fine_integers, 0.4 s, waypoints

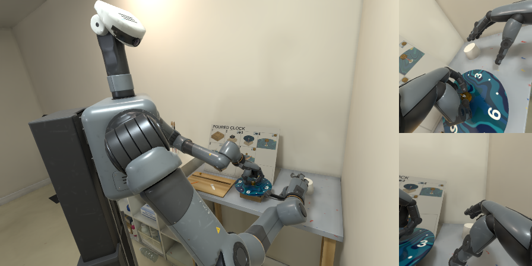R 626 2 78, 29 75 -60, 79 16 59, 96, tips 17 -13 122, 29 104 124, 6 107 125, -18 107 121. L 522 116 60, 0 0 -100, -100 -10 0, 6, tips 17 -30 107, 25 -61 109, 6 -44 65, -13 -42 57. Base. Camera 105 -595 592, 24 92 -30, 95 -28 -11
62594,225,7762,-14170,-22562,-13174,9600,1683,-1309,12172,2888,10427,12409,560,10709,12471,-1797,10687,12144,52157,11626,5965,23286,-21088,30,645,1659,-2993,10696,2527,-6149,10877,560,-4428,6498,-1342,-4151,5746,0,0,0

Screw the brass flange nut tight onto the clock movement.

62609,154,7726,-14160,-22542,-13183,9600,1704,-1265,12156,2935,10601,12414,560,10739,12464,-1761,10687,12146,52179,11285,5821,11965,-28987,52,0,1843,-3592,10506,2526,-5444,10499,560,-4528,6369,-1344,-4277,5623,0,1,2
